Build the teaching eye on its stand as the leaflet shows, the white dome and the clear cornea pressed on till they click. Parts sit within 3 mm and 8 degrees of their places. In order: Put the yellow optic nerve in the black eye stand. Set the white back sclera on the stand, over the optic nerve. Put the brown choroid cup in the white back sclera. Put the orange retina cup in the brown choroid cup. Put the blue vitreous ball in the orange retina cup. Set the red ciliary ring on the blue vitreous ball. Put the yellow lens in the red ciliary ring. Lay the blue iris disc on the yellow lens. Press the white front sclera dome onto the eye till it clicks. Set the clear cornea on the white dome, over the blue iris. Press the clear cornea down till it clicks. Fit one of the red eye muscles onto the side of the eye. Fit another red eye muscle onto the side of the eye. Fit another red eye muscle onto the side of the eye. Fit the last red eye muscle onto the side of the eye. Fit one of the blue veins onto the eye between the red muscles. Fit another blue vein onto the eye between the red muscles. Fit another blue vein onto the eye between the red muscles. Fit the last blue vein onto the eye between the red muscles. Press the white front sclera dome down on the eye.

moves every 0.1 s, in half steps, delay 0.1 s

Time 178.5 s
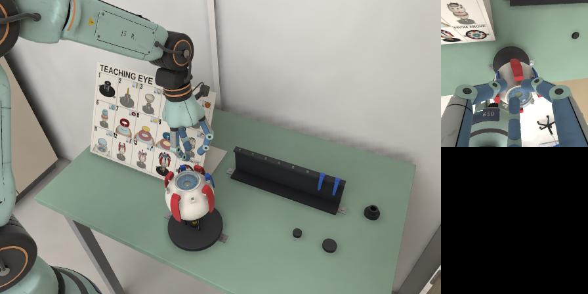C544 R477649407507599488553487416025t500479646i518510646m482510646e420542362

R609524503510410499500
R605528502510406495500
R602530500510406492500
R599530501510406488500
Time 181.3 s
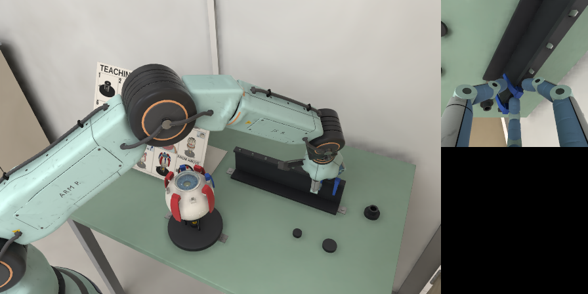C544 R556681411517593533543462582026t500479646i518510646m482510646e472583365

Rt500504500i496498500m504498500
Rt500504500i496498500m504497500
Rt500504500i496498500m501500500
Rt500502500i498499500m501499499
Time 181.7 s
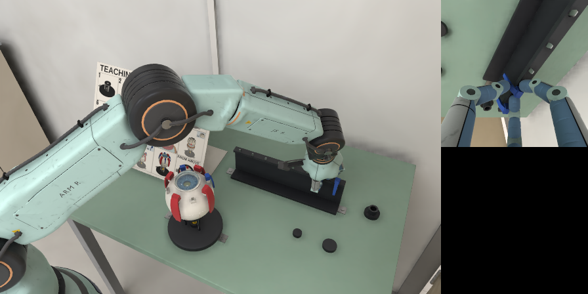C544 R556680411517593533543462582017t500484646i514508646m485508647e472583365

Rt500501499i497498498m505497497
Rt500504497i493496495m510495495
Rt500506496i491495494m512493494
R498500499
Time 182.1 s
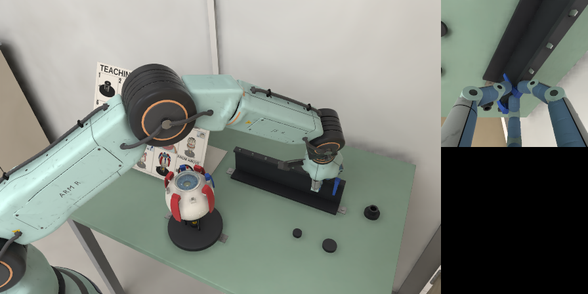C544 R557680411517593533543462582012t500487645i512506646m486507646e472583365

Rt500502499
hold
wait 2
R500494500493500503500
R502486501487500506500
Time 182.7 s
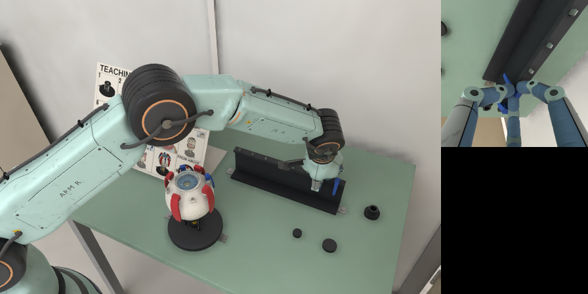C544 R557680411517593534543462582008t500491643i511505645m487506646e472583365

R502472501486500508500m511496495
R499460497487500506500
R488458478492502505500
R470458457496504502500
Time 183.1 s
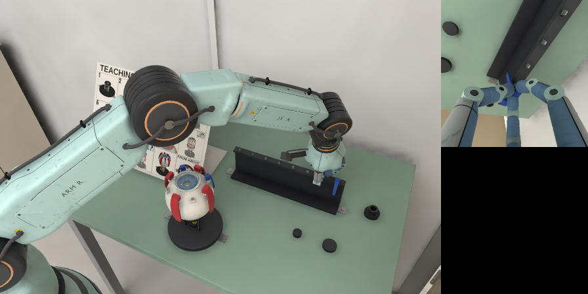C544 R557675410513596524544473586007t500491643i512504644m488504645e472585367

R444456453499510502500t500501500
R423452461499514502500
R407452472498518503500
R399454481497520505500
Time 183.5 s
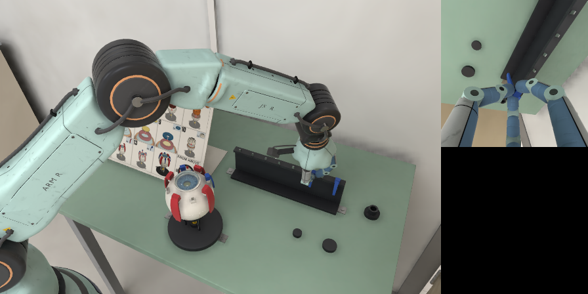C544 R546665401513597522550474583007t500491643i512504644m488504645e463569363

R394456485497522505500
R394456488498524503500m509498495
R394454488498526503500
R393454487498528503500
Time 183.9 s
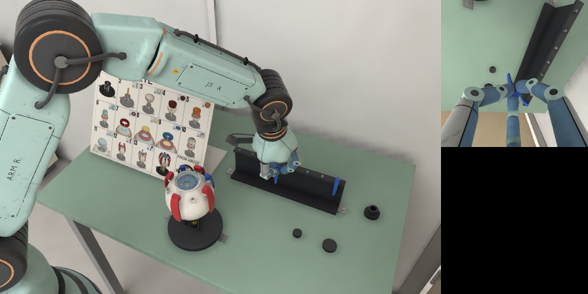C544 R523656397515597519564476573007t500491643i512504644m488504645e443551360

R393456487498528503500m509498496
R394458488498528503500i491499496
R393460487498528503500
R393466487498528503500
